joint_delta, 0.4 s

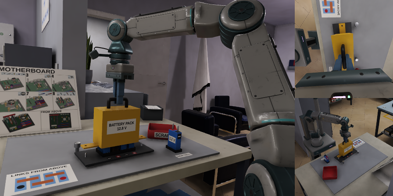R joints 33 28 68 86 -26 84 -59, 536 117 196, 0 0 -100, 100 9 0, 11. Torso joints 571. Base. Camera -85 383 289, 85 -52 -12, -52 -85 6

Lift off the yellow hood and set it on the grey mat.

R421522474325485636477496 B500500500
